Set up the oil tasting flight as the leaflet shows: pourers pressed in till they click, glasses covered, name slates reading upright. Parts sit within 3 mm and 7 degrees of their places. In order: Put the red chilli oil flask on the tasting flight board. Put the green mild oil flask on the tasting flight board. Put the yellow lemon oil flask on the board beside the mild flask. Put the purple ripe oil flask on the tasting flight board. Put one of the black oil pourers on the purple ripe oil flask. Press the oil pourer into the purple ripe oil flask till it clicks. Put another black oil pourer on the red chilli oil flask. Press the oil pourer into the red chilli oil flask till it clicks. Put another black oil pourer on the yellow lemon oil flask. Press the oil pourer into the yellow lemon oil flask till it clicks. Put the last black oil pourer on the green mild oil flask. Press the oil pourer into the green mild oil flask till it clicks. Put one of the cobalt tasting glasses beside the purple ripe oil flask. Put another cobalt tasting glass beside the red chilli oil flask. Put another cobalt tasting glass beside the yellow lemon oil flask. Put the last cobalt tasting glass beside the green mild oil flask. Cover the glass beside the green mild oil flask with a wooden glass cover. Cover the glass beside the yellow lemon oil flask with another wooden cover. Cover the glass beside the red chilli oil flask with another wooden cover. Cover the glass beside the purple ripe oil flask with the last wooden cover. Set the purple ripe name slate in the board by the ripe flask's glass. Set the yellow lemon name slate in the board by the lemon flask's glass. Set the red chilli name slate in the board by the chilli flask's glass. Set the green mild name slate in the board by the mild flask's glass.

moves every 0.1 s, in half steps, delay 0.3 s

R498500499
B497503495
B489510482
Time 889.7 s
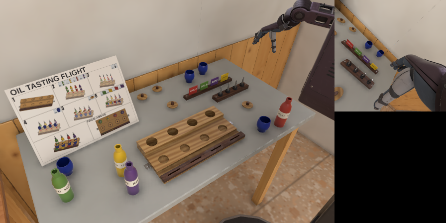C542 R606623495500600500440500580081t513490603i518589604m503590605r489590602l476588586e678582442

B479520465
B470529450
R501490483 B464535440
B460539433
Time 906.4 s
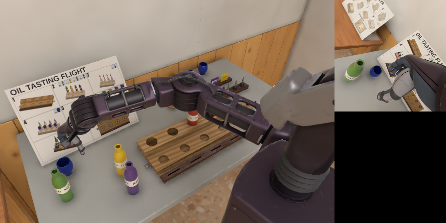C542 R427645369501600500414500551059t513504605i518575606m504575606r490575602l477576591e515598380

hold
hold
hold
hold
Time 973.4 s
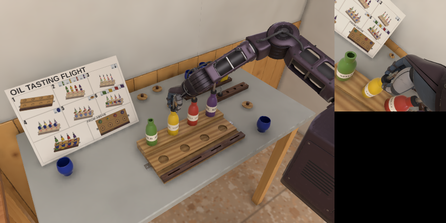C542 R508650424492600499445496584017t513524605i521555606m504553605r492536547l482535543e586582421

R500484497t500499500i500502499r500500501l500500501
R500488497m500501500l500499503
Ri499500499m501501500r500498505
R500498497t500499500r500499503l501499504
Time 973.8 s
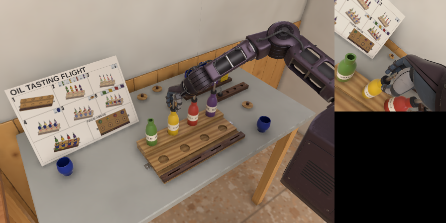C542 R507648424492600499445496584025t513521604i521559606m504557605r492536547l482535543e586582421

hold
Ri500499500r500498503l500500503
Rt500505500i500490500m500495500r500499504l500499503
Rt500505500
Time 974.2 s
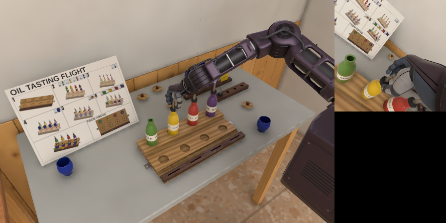C542 R507647424492600499445496584026t513521604i520559605m505558605r492535551l482533547e586581421

Ri500495500m500495500
Rt500504500i500497500m500495500
Rt500504500m500496500
Rt500504500
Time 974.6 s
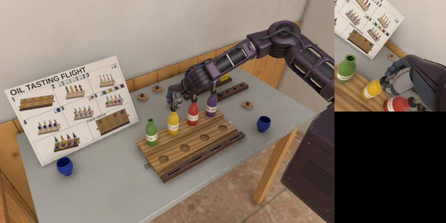C542 R507647424492600499445496584016t513524604i520551605m505554605r492534555l482533550e586581421

R501502498t500508497i499495498m500496498
R501506498t500501500i500499500m500499500
R501512498i500501500
R500518497t500502500i500499500m500499500
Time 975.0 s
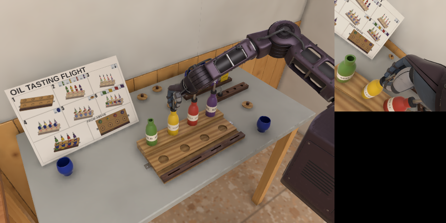C542 R507647424492600499445496584008t513528604i520549605m505550605r492534555l482532550e586581421

R500522497t501511497i499496499m500497499r500500498l501501498e494506498
R500522497t502515495i499493498m500494498
R501516498t501513495i499494498m499495498r500500497
R501506498t501510496m499496499l500500498
